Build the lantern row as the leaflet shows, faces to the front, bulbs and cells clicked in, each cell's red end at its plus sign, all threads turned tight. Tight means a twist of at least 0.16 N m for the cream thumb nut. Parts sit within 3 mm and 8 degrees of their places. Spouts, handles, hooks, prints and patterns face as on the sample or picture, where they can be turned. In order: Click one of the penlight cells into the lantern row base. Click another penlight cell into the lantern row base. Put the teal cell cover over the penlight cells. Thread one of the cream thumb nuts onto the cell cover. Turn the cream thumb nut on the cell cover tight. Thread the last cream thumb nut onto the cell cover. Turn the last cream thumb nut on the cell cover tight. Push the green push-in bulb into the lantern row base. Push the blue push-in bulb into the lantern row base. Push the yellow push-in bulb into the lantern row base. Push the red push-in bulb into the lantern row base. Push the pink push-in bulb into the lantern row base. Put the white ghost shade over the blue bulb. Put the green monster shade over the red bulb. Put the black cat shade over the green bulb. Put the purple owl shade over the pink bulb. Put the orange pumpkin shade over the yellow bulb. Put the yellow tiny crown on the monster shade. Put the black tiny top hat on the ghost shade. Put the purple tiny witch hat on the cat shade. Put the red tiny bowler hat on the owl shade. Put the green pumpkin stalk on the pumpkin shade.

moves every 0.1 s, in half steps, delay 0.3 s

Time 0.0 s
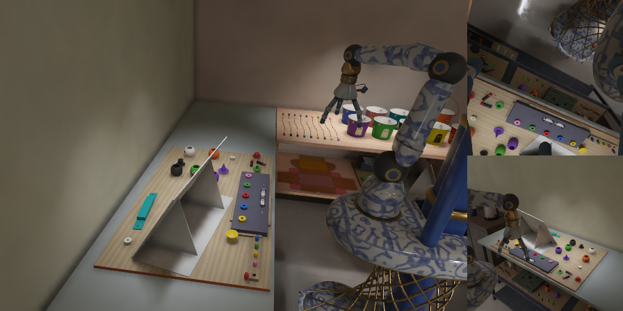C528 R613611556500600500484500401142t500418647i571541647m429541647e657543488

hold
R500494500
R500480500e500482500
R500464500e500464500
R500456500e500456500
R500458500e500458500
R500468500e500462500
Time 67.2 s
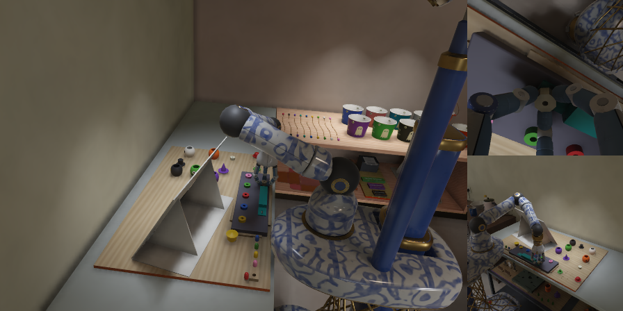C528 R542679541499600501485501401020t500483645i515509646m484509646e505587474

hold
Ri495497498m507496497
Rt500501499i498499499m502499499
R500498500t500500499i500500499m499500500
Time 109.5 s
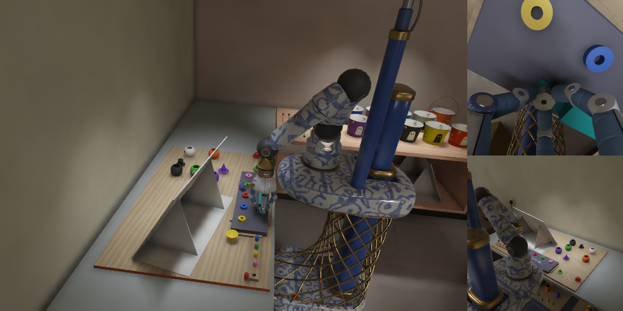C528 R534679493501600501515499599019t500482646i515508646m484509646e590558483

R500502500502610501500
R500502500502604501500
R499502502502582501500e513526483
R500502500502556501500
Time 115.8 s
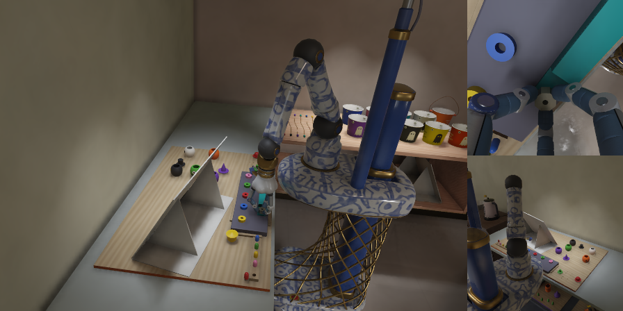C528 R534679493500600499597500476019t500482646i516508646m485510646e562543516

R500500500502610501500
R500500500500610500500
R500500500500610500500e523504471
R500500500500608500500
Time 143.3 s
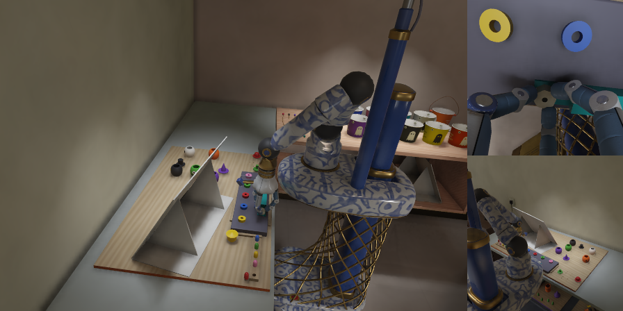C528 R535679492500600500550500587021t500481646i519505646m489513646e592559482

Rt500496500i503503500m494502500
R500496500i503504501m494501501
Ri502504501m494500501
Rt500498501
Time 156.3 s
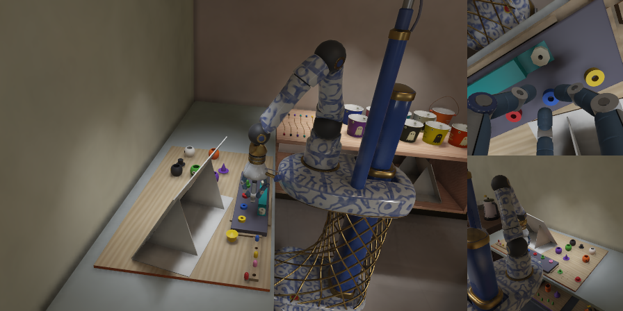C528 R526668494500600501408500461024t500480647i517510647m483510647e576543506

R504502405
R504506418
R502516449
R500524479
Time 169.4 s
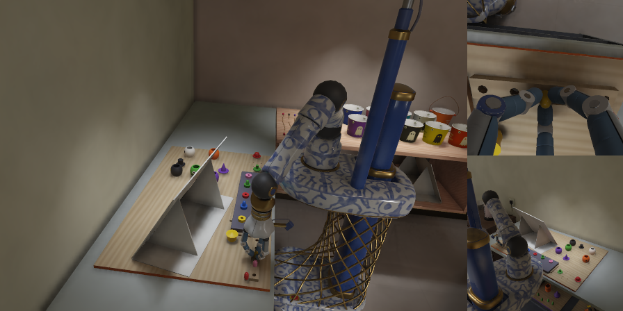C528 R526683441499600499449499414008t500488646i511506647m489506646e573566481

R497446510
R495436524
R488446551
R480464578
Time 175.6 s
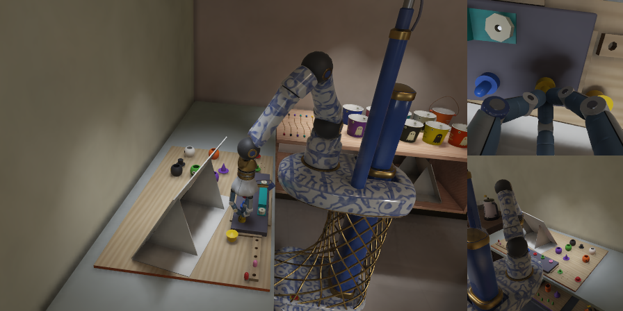C528 R515675482498600499448498414001t500492646i509505646m493505646e565550501

R500490500t500498500m497502500
Rt500497500i503502500m497502500
R500498500t500497501m497502501
Ri501501500
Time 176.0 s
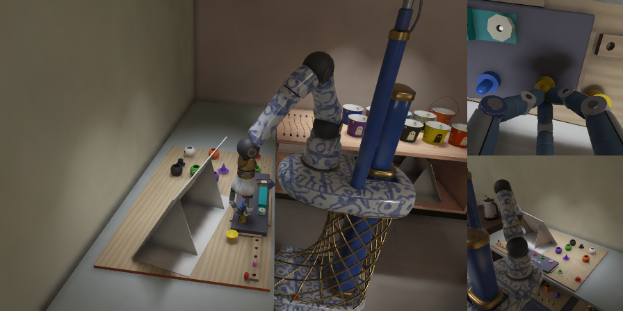C528 R515674482499600499448499414004t500490646i510505647m492505646e566550501

R500496500t500496501i502502500m497502501
R501484496t500493500i505503500m494503500
R501474488500502500500i505503500
R501478461500508500500m496502500
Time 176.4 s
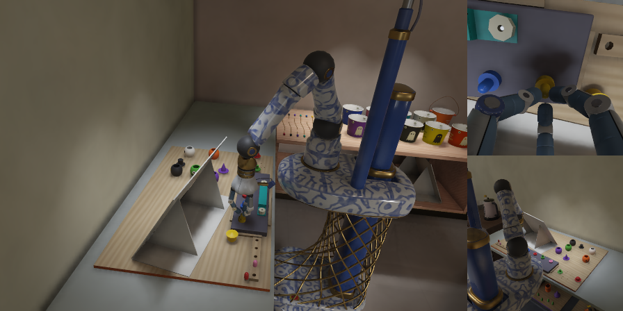C528 R515673482499600499448499414011t500487647i512507647m489507647e567549501

R501490432500514500500
R502498411501516498500
R502498405501518498500
R503500401500518500500
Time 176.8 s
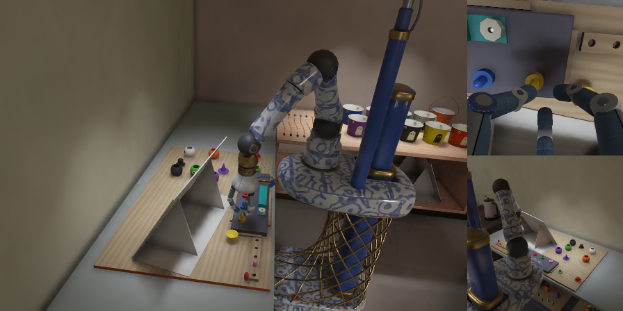C528 R516669476499600499445499417023t500480646i517510647m483510647e569549501

R503500399499520502500e515542448
R503500399500520500500e513548447
R501500401498520499500e505550454
R500502402498518501500
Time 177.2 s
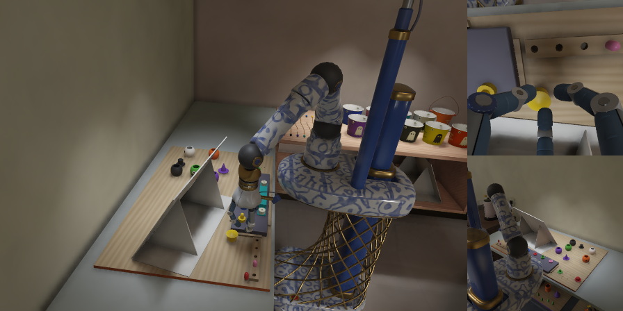C528 R516669455499600500434500425024t500480646i517510647m483510647e571555491

R500502402498518501500
R502502411500518500500
R502506428500514500500
R499516458498508501500
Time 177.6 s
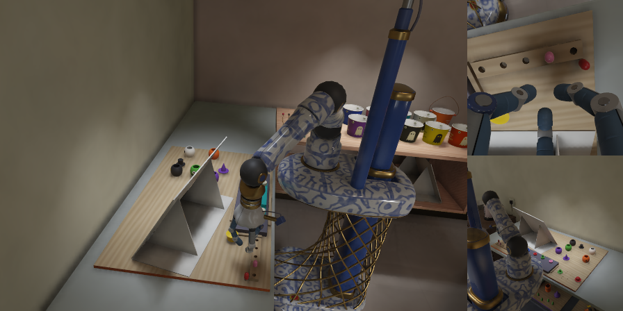C528 R517669433499600500424500435024t500480646i518510647m483510647e573567480

R499524483
R499516498
R498504499498500499500
R500500500
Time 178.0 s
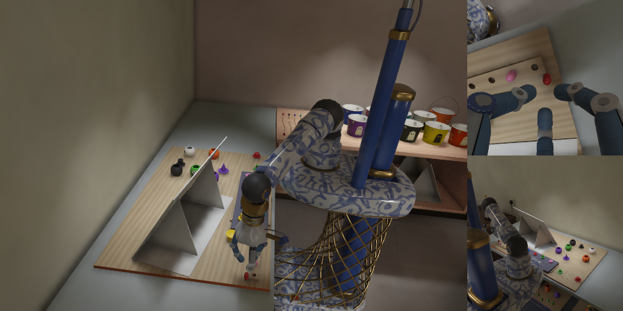C528 R518672420499600501419500442024t500480646i518510647m483510647e571579474

hold
R499502502
R499516502
R499532502
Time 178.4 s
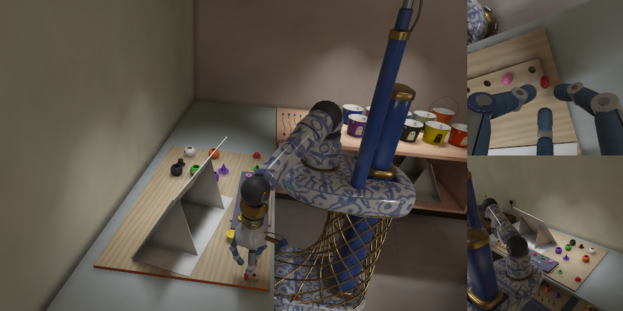C528 R517673419499600500418499442024t500480646i518510647m483510647e571579474

R500540500
R500540500
R502532501
R502518501
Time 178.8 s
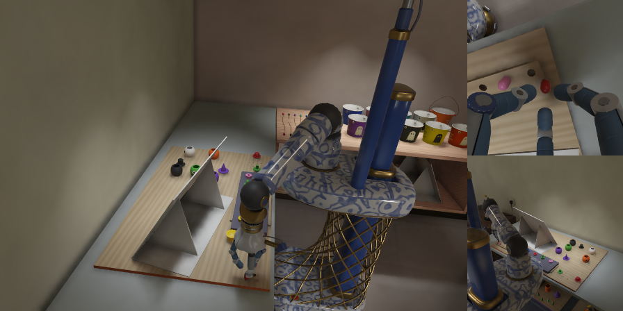C528 R517679420499600500419500442024t500480646i518510647m483510647e570582473

R500508500
hold
hold
Rt500503500i497499500m503499500
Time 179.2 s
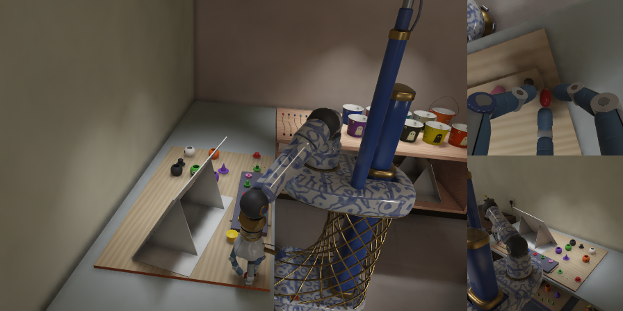C528 R517683420499600500419499442024t500480646i518510647m483510647e569584472

Rt500505500i495498500m505497500
Rt500505500i495497500
Rt500505500i495497500m505497500
Rt500505500i495497500m505497500
Rt500505500i495497500m505497500
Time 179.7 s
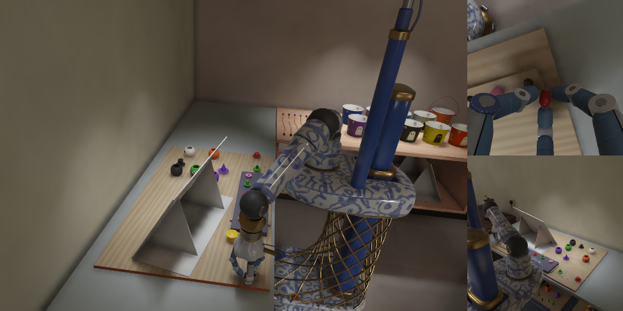C528 R517684420499600500419499442015t500485647i514508647m487508647e569585472

Rt500503498i495497497m505497497
Rt500507495i489493492m511494492
Rt500512492i483490488m516491488
Rt500513493
Rt500512494m515492491
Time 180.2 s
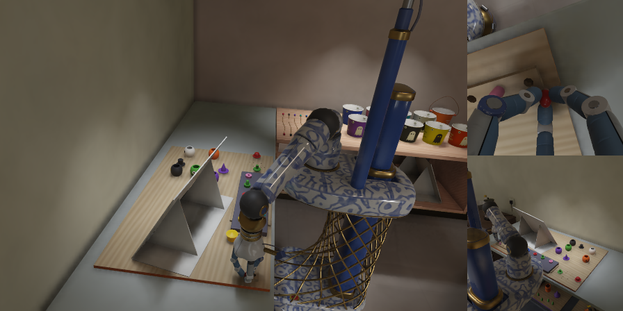C528 R517683420499600500419499442010t500487647i512507648m489506648e569584472

hold
hold
R500480500
R501460502e512480503
R502438509
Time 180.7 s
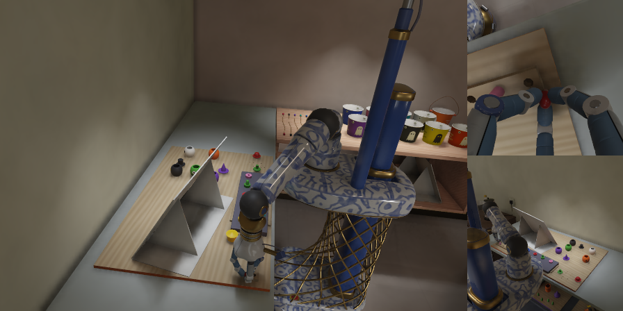C528 R517684420499600500419499442008t500488646i511506646m490506646e569585472

R500426521
R500432550
R504452580
R506474597
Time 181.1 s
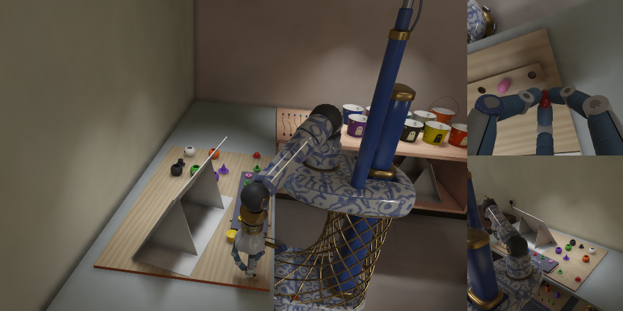C528 R518674421499600499419499442008t500488646i511506646m490506646e572577474

R504490603
R504498605e511450541
R506500605
R504500605
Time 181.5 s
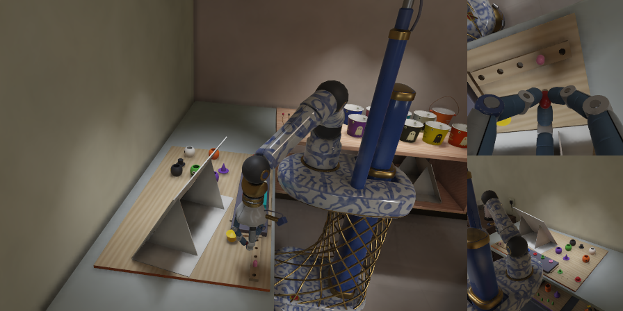C528 R518665435499600499419499442008t500488646i511506646m490506646e574564482

R504500605
R504500605
R504500605
R504500605e499472541
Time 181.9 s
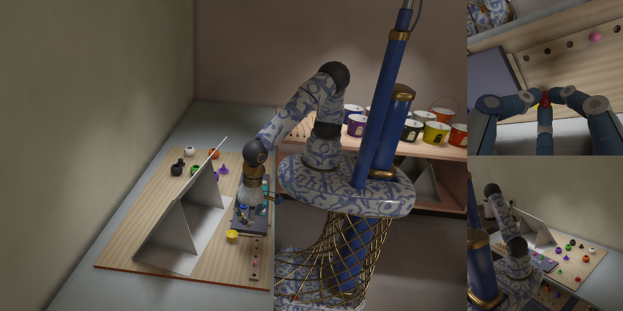C528 R519665458499600499418499442008t500488646i511506646m490506646e576553492

R504500605
R504498603
R504498605
R504500605
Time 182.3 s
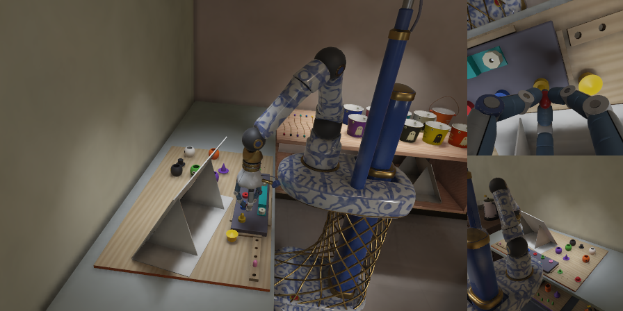C528 R519665484499600499418499442008t500488646i511506646m490506646e574544505

R503502601
R503512586
R503524569
R501532540
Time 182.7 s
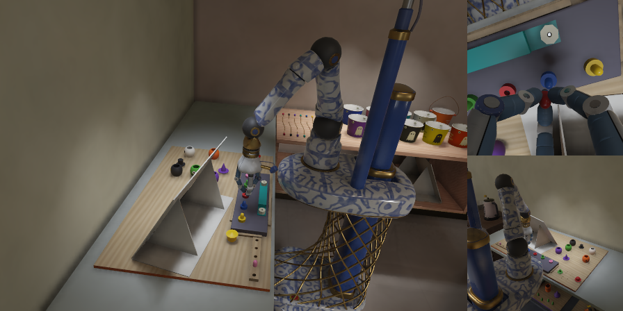C528 R520665507499600499418499442008t500488646i511506646m490506646e572539516

R500532515
R499520502
hold
hold
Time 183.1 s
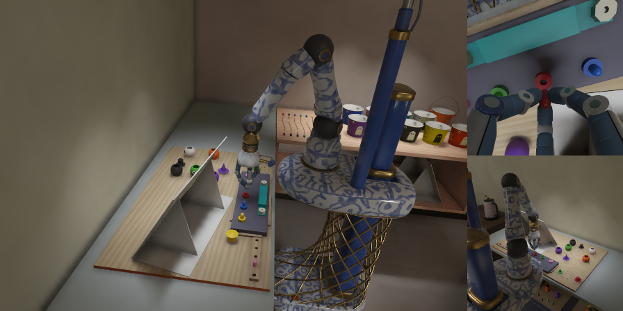C528 R520670519499600500418499442008t500488646i511506646m490506646e567541518

hold
R500508500
R502518501e487510486
R500520500e487512488
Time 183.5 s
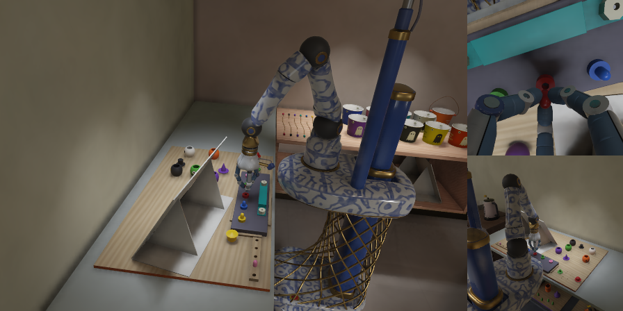C528 R520672519499600500418500442008t500488646i511506646m490506646e566541517

R501516498e487510494
R500514500
R500512500
hold
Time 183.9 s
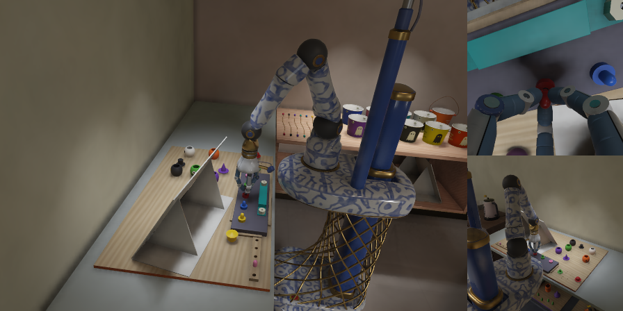C528 R520676519499600500418500442008t500488646i511506646m490506646e563544515

hold
hold
R500500500t500506497i491495495m508495496
Rt500499500i499500500m501500500
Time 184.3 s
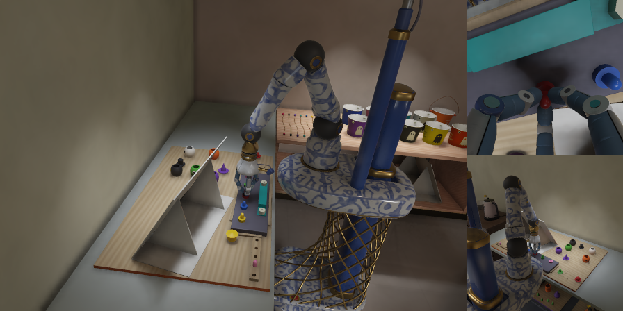C528 R520678519499600500418500442008t500488646i511506646m490506646e562544515

Ri501500500m499500500
Rt500499500i501501500m499501500
Rt500498499i502501499m499501499
Rm499501499
Rt500499500
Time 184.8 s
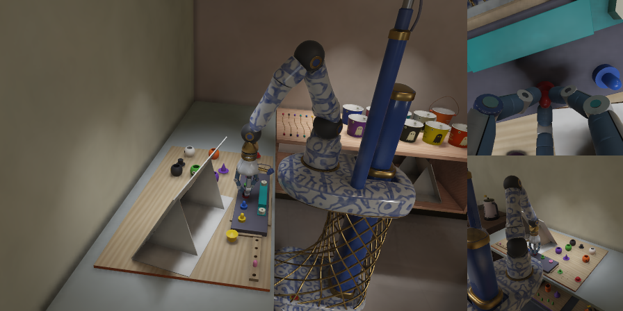C528 R520678519499600500418500442011t500486646i512507647m488506647e562544515

Ri502501500m498501500
R500496500t500499501
R500488500
R502480501t500504501i497498501m503498501
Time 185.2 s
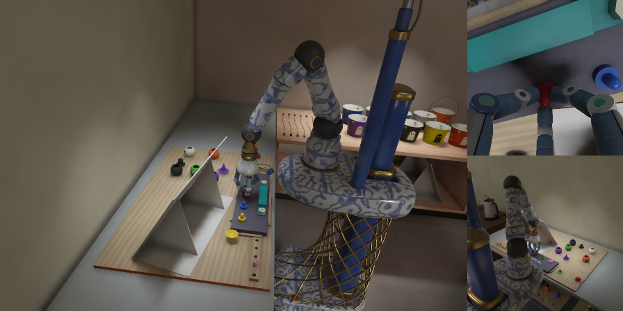C528 R520678519499600500418500442015t500484646i514508646m487507646e562544515

R502480501m503498501
R500484500t500505500i496498500m504498500
Rt500506500i495497500m505497500
R500502500t500505500i495497500m505497500
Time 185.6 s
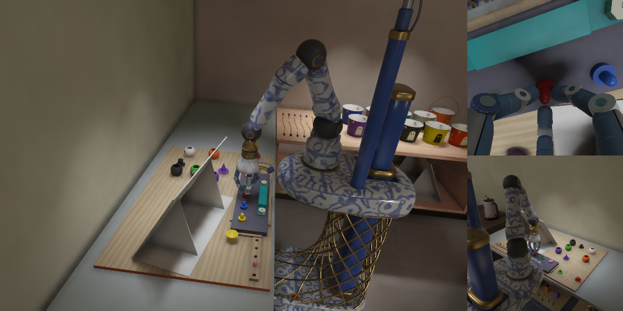C528 R520675519499600500418500442016t500484647i514508646m486508646e564543516

R500510500t500505500i495497500m505498500
R500514500t500504500i494497500m505497500
R500518500t500506496i492496495m508496495
R500524500t500506496
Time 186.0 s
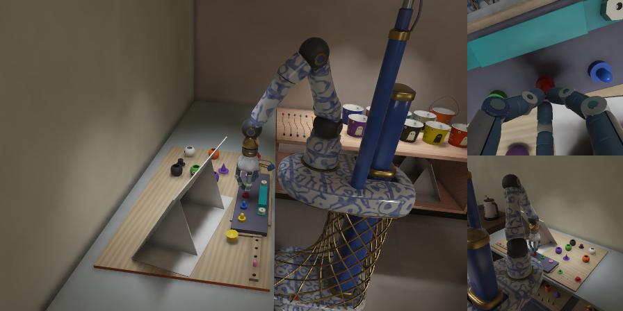C528 R520674519499600500418499442003t500492647i509505647m491505647e565542516

R500528500
R500530500
R501530498
R501524498t500502499i496497498m504497498
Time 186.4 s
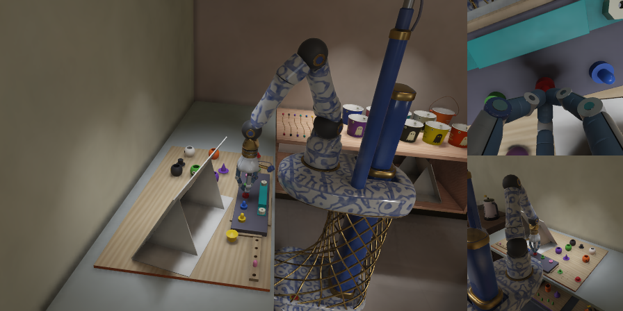C528 R520675519499600500418499442000t500493646i508504647m493504646e564543516

R501514498t500500501i500499500m500499500
R500504500t500499500i501500500m499500500
R500492500t500498500i502501500
R498488499t500497500i502501500m498501500
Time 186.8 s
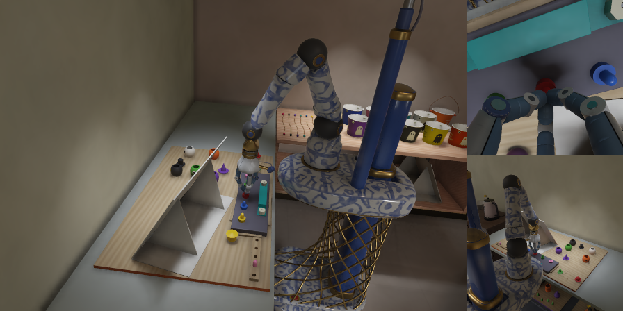C528 R521675519499600500418499442001t500493645i508505646m492505645e564543516

R500490500t500496500i503501500m497501500
Rt500496501m498501501
Rt500497501m498501501
Rt500498501
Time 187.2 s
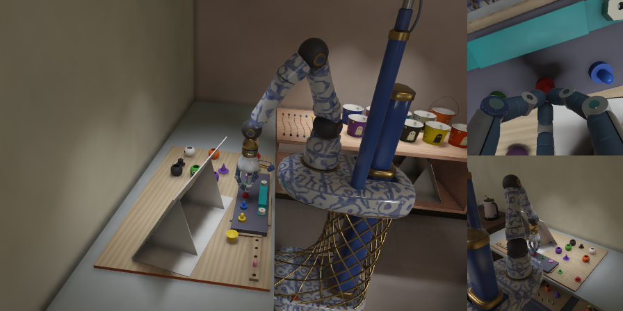C528 R520674519499600500418499442005t500491645i510506646m491506645e565542517

R499492498t500493500i505503500m495503500
R500476494t500493500i505504500m494503500
R502472471
R502484440
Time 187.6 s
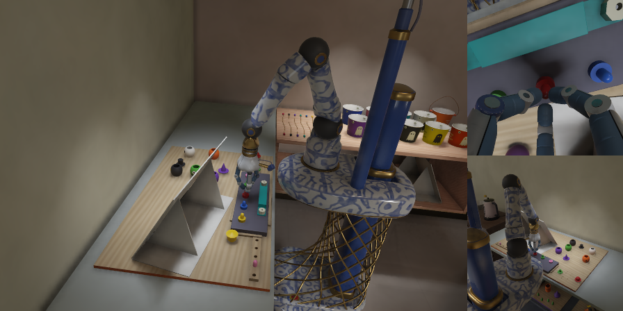C528 R521673519499600500418500442010t500487646i512506646m489507646e565542517

R503494416e520510458
R504498404
R504500397
R504500397
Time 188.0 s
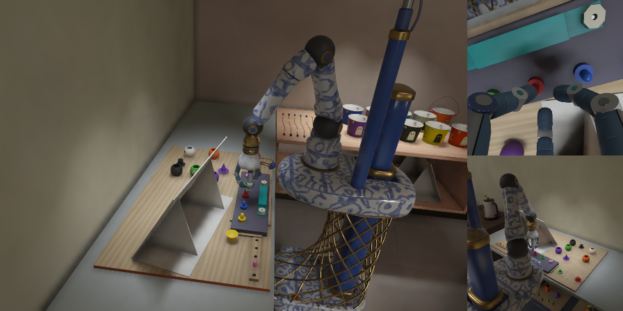C528 R521669512499600500418499442023t500480646i516510646m483510646e570541515

R504500397
R504500397
R504500397e514530450
R504500397
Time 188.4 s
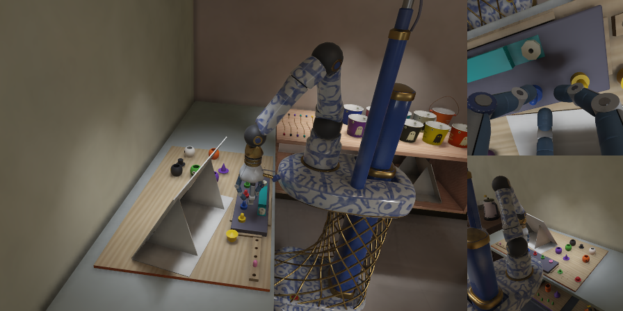C528 R522669491499600501418500442023t500480646i517510646m483510646e574544505

R504500397
R503500399
R503502399
R503502399
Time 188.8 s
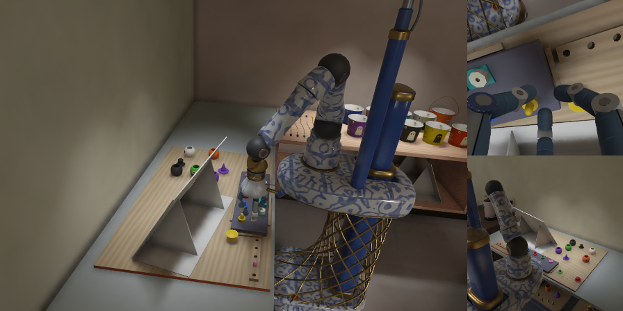C528 R523668468499600501418500442023t500480646i517510646m483510646e577550494

R502502403e506546458
R502502411
R501510436
R501522467
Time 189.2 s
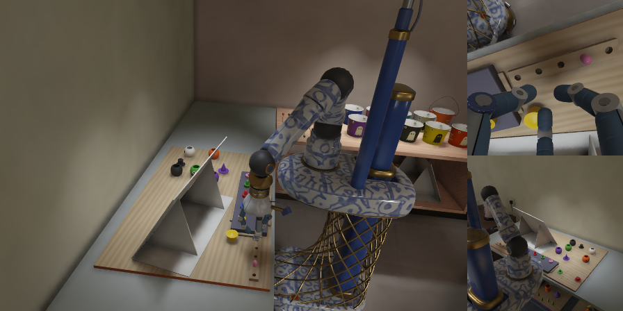C528 R524669443500600501418500442023t500480646i517510646m483510646e578562482

R499522489
hold
hold
hold
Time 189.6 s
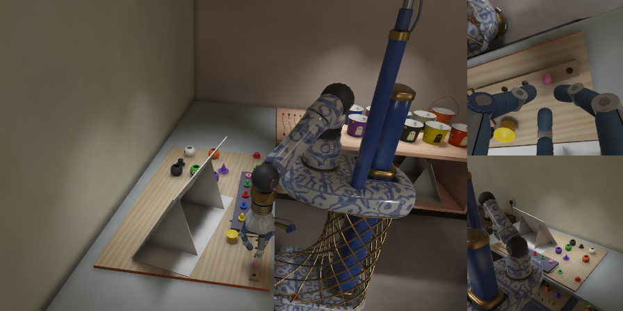C528 R524672431500600500418500442023t500480646i517510646m483510646e578568478

hold
R501518502
R501534502
R499540502
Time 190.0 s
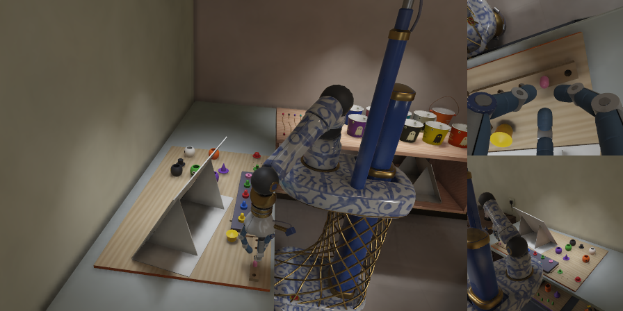C528 R524673431499600500418499442023t500480646i517510646m483510646e578568478

R499538502
R500530500
R500518500
R502508501
